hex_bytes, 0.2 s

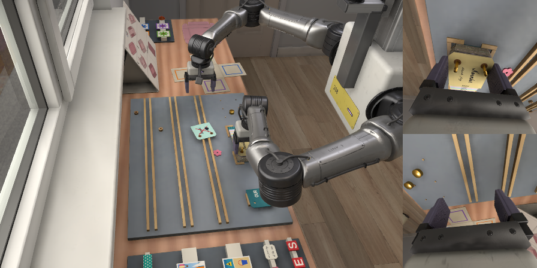R 18 779 1148, 0 100 0, -99 0 -13, 88. L 185 837 878, 0 100 0, -99 0 -13, 75. Base. Camera 894, 2 66 75, 100 -3 0

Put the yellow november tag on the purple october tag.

8008008008008008000F78008008008008008000F9800800800
